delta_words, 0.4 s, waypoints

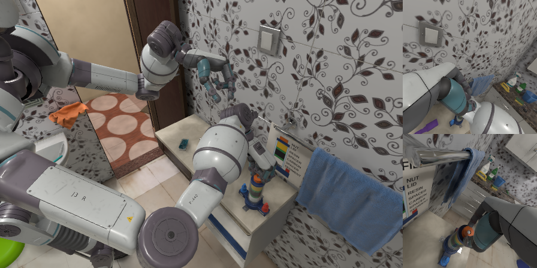R 193 675 527, 1 100 0, 64 0 -77, 14, tips 20 33 153, 24 81 155, 9 55 79. L 54 356 585, 28 64 -71, -93 0 -36, 9, tips 22 -37 154, 24 -79 155, 9 -55 92. Base. Camera 1616, -2 66 75, 100 3 0

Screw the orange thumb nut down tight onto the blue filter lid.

R right 1 near 1 ccw 5 open 1t499500500i500501500m500500500 L near 1 tipaway 0 open 1t500501499i501500500m500500499 B500500500
